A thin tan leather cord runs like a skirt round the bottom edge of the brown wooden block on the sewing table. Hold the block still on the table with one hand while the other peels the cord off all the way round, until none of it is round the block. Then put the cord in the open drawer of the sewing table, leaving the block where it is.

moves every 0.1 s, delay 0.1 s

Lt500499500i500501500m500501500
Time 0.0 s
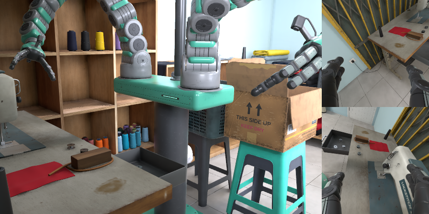C513 R381530528530557423428461443126t500425646i512574647m488574647e379444620 L555521393418553477494533594126t500575645i512426647m488426647e599456465

R502500498500501500500t500506500i500494500m500494500 L498502501t500494500i500506500m500506500
R505500495501502499500t500512500i500489500m500489500 L495503503500501499500t500488500i500512500m500512500
R511500489502504499500i500489500m500489500 L489505508500502498500t500488500i500512500m500512500
R517500482504506498500t500510499i500490499m500490499 L483507512500503497500t500490500i500511500m500511500
R523500475505509498500t500507500i500489500m500489500 L476508516500503496500t500493500i500511500m500511500
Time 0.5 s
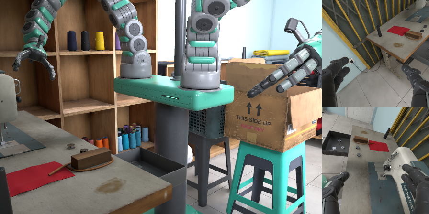C513 R386530524527559424424464446107t500437646i512561647m488561647e383443617 L551524396419555479497533595105t500562646i512439647m488439647e597455466

R529500470506511497500t500506500i500489500m500489500 L471511520500504495500t500495500i500511500m500511500
R532501468507512496500t500505500i500488500m500488500 L468513522500505495500t500495500i500511500m500511500
R532502467507512496500t500506500i500489500m500489500 L466514522501505495500t500494500i500511500m500511500
R531501467507513497500t500507500i500489500m500489500 L466513522501505495500t500493500i500511500m500511500
R531502466507513497500t500508500i500488500m500488500 L466514523500505495500t500492500i500511500m500511500
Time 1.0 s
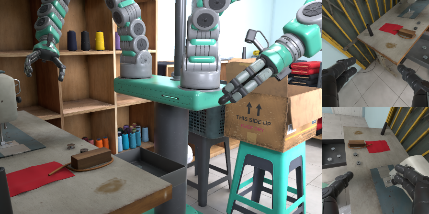C513 R401531507515567427412475459081t500447646i512545647m488545647e395439602 L533530407423562485507532595081t500553646i512455647m488455647e591451469

R530504466507513497500t500509500i500488500m500488500 L467514523500506495500t500491500i500512500m500512500
R528507466507513497500t500509500i500488500m500488500 L467514523500506494500t500491500i500512500m500512500
R526510466508514496500t500509500i500488500m500488500 L466514523500505494500t500491500i500512500m500512500
R524512466508514496500t500508500i500488500m500488500 L466513522500505495500t500492500i500512500m500512500
R520513467507513497500t500511500i500487500m500487500 L468512521501505495500t500490500i500513500m500513500
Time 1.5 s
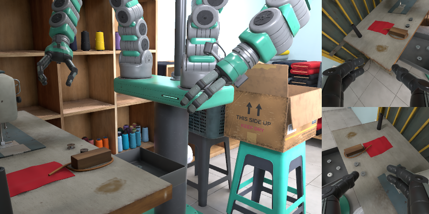C513 R416535490504576435403486478052t500459646i512528647m488528647e414433575 L515538418428569492519531593051t500541646i512472647m488472647e581448469

R516512470506512498500t500512500i500489500m500489500 L470512520501505495500t500488500i500513500m500513500
R514512473505512497500t500512500i500494500m500494500 L472512518500504496500t500488500i500506500m500506500
R512513474505511497500t500513500i500496500m500496500e548505455 L473511518500504496500t500487499i500505499m500505499
R510513474505510498500t500510500e547510458 L474510518500504496500t500487499
R510514475505510498500t500510497i500491497m500491497e545516463 L475510516500504496500t500496499i500505499m500505499
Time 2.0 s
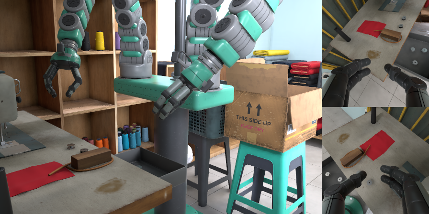C513 R423542476495583445400492497024t500477646i512518647m488518647e442434550 L500544428434575497529528592023t500523646i512483646m488483646e569446467

R508515474504511497500t500503500i500499500m500499500e540521467 L474511518500504496500t500490496i500511497m500511497
R508518473505511496500t500505499i500497499m500497499e534526469 L472512519501504496500t500497500i500500501m500500501
R508521472506511496500t500512496i500493497m500493497e525531471 L470513520500504495500t500493498i500503499m500503499
R509522469506512496500t500501500i500501500m500501500e515533474 L468513521500505495500t500486496i500508497m500508497
R509523469506513496500t500498501i500504501m500504501e503533475 L466513523500505495500t500500502i500497501m500497501
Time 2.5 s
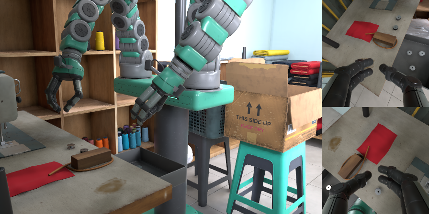C513 R428552462489589457402497517006t500488643i512510644m488510644e460449534 L485551438440580503538525589006t500513643i512490645m488490645e553446465

R509525469506512495500e490532476 L466514522500505495500
R509523470506512495500e480528475 L467514522500505495500
R508523471506512495500e474528474 L469513522500504495500i500496501m500496501
R505519472505511496500 L472512519500504496500t500501500
R504518476504509496500 L476510515500504497500
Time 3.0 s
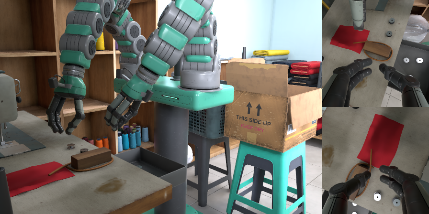C513 R434564447486595471408498538017t500482645i512517646m488517646e453465521 L468558449448585508547521586014t500516646i512485647m488485647e532446465

R502514483503507497500 L482507511500502498500
R501510489501505498500 L488504508500501498500
R499504494 L494502504
R500502497500501499500
L500500500
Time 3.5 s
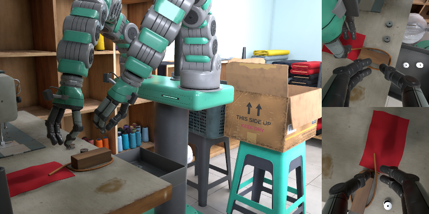C513 R435568442487596475411500546017t500482645i512517646m488517646e448472515 L462561452451587509550519584014t500516646i512485647m488485647e524447465

hold
hold
R499503500501500499500 L498503501
R499506498503500498500 L495507502
R498511496507500496500 L490513504
R497516494511501494500e478529478 L487518505
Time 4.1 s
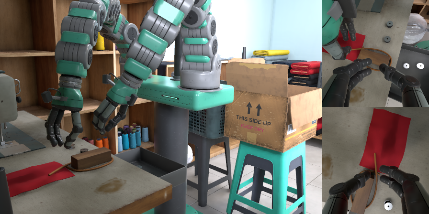C513 R435570442489597479411500546017t500482645i512517646m488517646e444476512 L461563453451587509550519585014t500516646i512485647m488485647e523449464

R495520492512501493500e479536473 L486520505
R495520493511501493500e485540474 L487520504
R495519495509501495500e490539480 L490517503
R497517497506501497500 L494513502
R499515499 L497509501
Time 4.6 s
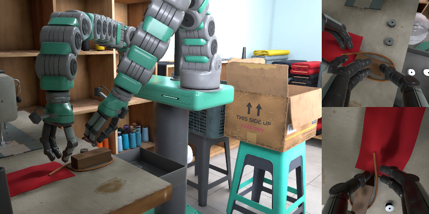C513 R433579439499600498412500547017t500482645i512517646m488517646e437496501 L454572455451587510550519584014t500516646i512485647m488485647e517458461

R500512499501500500500 L499508501
R499511500 L500508500
R500510500 L500508500
R500507500 L500505500500499500500
L500504499
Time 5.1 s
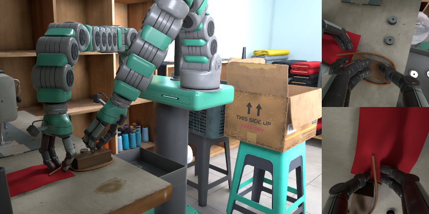C513 R433585438500600500412500547017t500483645i512517646m488517646e437500500 L454576455451587510550519584013t500515645i512485647m488485647e517460459

Lt500502501
Rt500499501 Lt500503501
hold
R500503500
R500501500m500500501 Lt500503502
Rt500504500i500496500m500496500 Lt500504502
R500501500
Rt500505500i500495500m500495500
Rt500504500i500495500m500495500 Lt500505502
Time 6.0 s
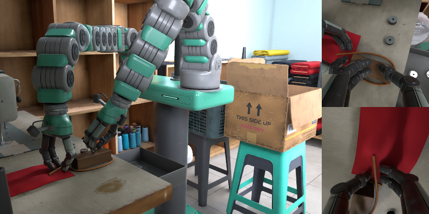C513 R433585438500600500412500547012t500485645i512514646m488514646e437500500 L454576455451587510549519585013t500515645i512485647m488485647e517460459

Rt500504500i500495500
Rt500505500i500495500m500495500
Rt500505500i500495500m500494500 Lt500505503m500499500
Rt500505500i500495500 Lt500506503
Rt500506500i500494500m500498500
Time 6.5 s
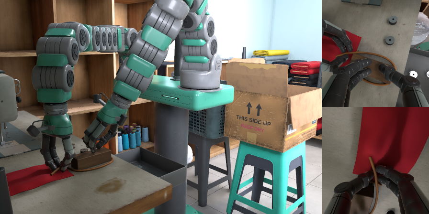C513 R433585438499600500412500547004t500489646i512508647m488511648e437500500 L454576455451587510549519585013t500515645i512485647m488485647e517460459

Rt500501499i500494499m500499499
R500502500t500501499i500493499
Rt500506498i500495498m500494498 Lt500507503m500501500
Rt500508497i500495497m500493498
Lt500507502
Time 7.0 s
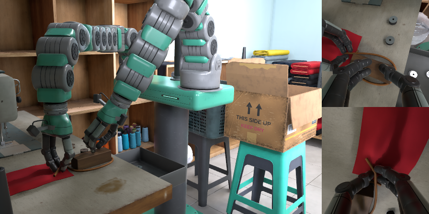C513 R433584438500600500412500547001t500490646i512506648m488509647e437500500 L454576455451587510549518585014t500516646i512485647m488484647e517460459

R500499500
R500495501 Lt500507502
R499490502 Lt500508502
R496486504
R495486506 Lt500508503
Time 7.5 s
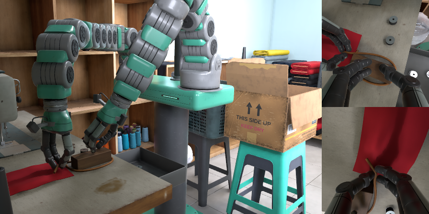C513 R432581439499600499412500547000t500491646i512507647m488509647e436496501 L454576455451587510549518585014t500516645i512485647m488485647e517460459

R494487506
R495490504
R498495501
hold
Lt500508503
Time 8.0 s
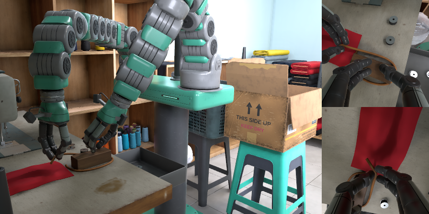C513 R430577441499600500412500547000t500491646i512507647m488509647e435491502 L454576455451587510549519585014t500516645i512485647m488485647e517460459

hold
R500499501500501500500
R499498504499503500500
R497496508497507500500e498480511 Lt500509503
R495496515495511501500e500471518
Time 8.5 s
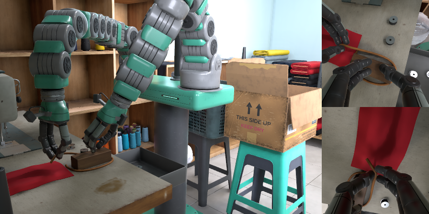C513 R430577443500600498414501552000t500491646i512507647m488509647e435487504 L454576455451587510549518585014t500516645i512485647m488485647e517460459

R493492519493514502500e504465523
R492493522493515502500
R492492522493516502500
R495491523492517502500
R497492524492517501500
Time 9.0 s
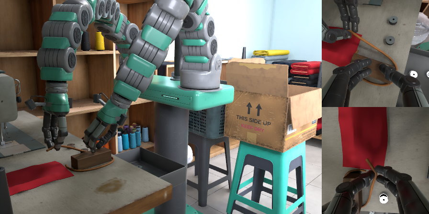C513 R426573453494599485432507573000t500491646i512507647m488509647e441469515 L454576455451587510549518585014t500516645i512485647m488485647e517460459

R499493524493517501500
R502494524493518500500
R505494525493518500500
R508494525493517500500
R511494525493517499500
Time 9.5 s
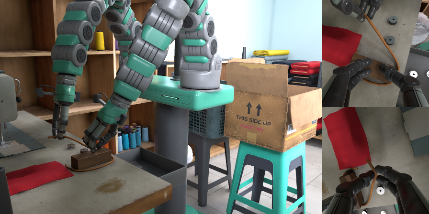C513 R426569466488596473458520589000t500491646i512507647m488509647e451457525 L454576455451587510549518585014t500516645i512485647m488485647e517460459

R514495527493517499500
R518495529493517498500
R522494530493517498500 Lt500508502
R529494532494517497500
R535492531495515497500
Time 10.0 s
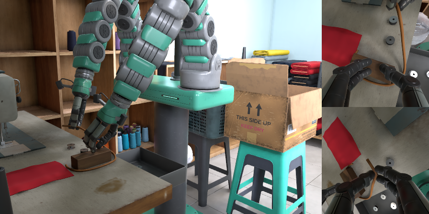C513 R435566483483592464488534593000t500491646i512507647m488508647e462448537 L454576455451587510549518585014t500516645i512485647m488485647e517460459

R541492529496513497500
R545492525497509497500
R549491518498506497500 Lt500508503
R550491512499503497500
R551488506500500498500
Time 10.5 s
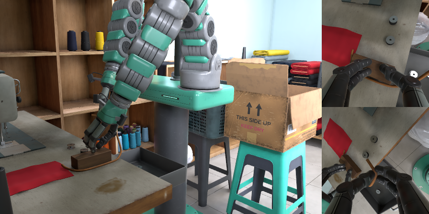C513 R457561495482590460504541591000t500491646i512506647m488508647e481442549 L454576455451587510549519585014t500516645i512485647m488485647e517460459

R549485501500498498500
R544483495
R539481491500498498500
R535478486500497498500 Lt500507503
R531475484500496499500
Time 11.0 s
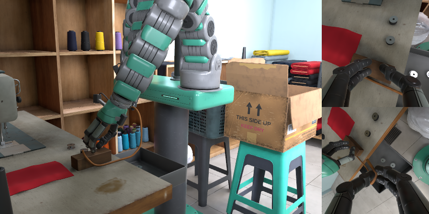C513 R478551493485590459503542591000t500491646i512506647m488509647e504440559 L454576455451587510549518585014t500516645i512485647m488485647e517460459

R526472486500496499500
R518466489499496498500
R507462494498496498500
R496462501498496499500
R488464505498497499500
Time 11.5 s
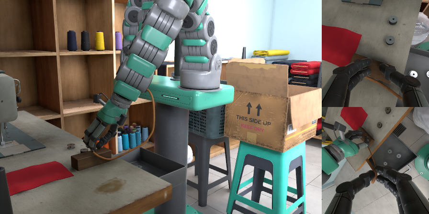C513 R485534490489589456498544590000t500491646i512506647m488509647e509433568 L454576455451587510549518585014t500516645i512485647m488485647e517460459

R486468507498498499500
R489478506
R493487503500499500500
R497494501
hold
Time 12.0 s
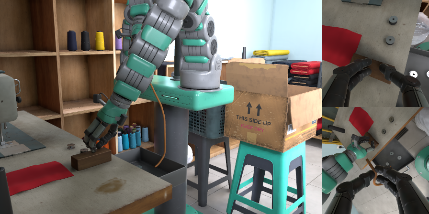C513 R480523492491588454496546589000t500491646i512506647m488509647e503425573 L454576455451587510549519585014t500516645i512485647m488485647e517460459

Lt500507503
hold
hold
hold
hold
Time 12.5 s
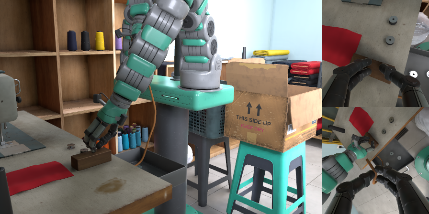C513 R480523492490588454496546589000t500491646i512506647m488509647e504426573 L454576455451587510549518585014t500516645i512485647m488485647e517460459

hold
hold
hold
hold
hold
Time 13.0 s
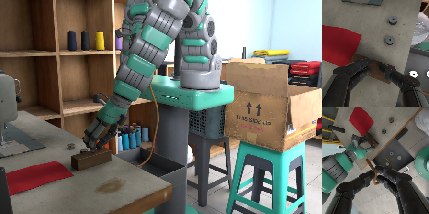C513 R480523492490588454496546589000t500491646i512506647m488509647e504426573 L454576455451587510549518585014t500516645i512485647m488485647e517460459

hold
hold
hold
Lt500507502
hold
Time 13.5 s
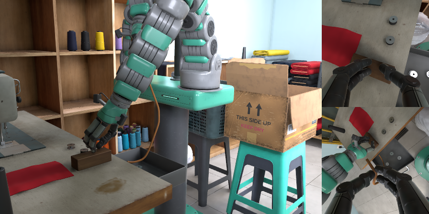C513 R480523492490588454496546589000t500491646i512506647m488509647e504426573 L454576455451587510549518585014t500516645i512485647m488485647e517460459

hold
hold
hold
hold
hold
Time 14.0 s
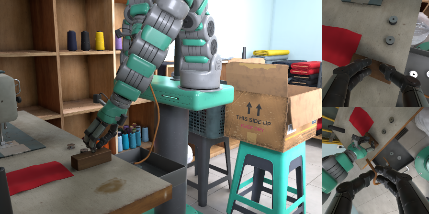C513 R480523492490588454496546589000t500491646i512506647m488509647e504426573 L454576455451587510549519585014t500516645i512485647m488485647e517460459

hold
hold
Lt500507503
hold
hold
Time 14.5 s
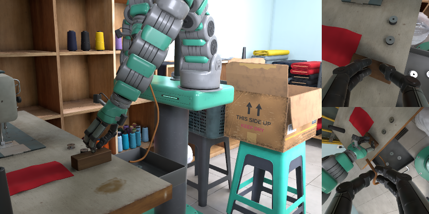C513 R480523492490588454496546589000t500491646i512506647m488509647e504426573 L454576455451587510549519585014t500516645i512485647m488485647e517460459

hold
hold
hold
hold
hold
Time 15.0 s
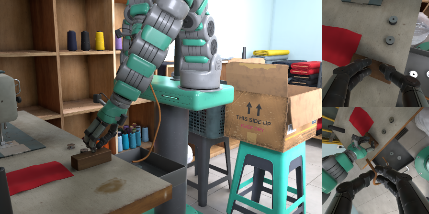C513 R480523492490588454496546589000t500491646i512506647m488509647e504426573 L454576455451587510549519585014t500516645i512485647m488485647e517460459

hold
hold
hold
R499506500 L500498500
R498513501 L501491499
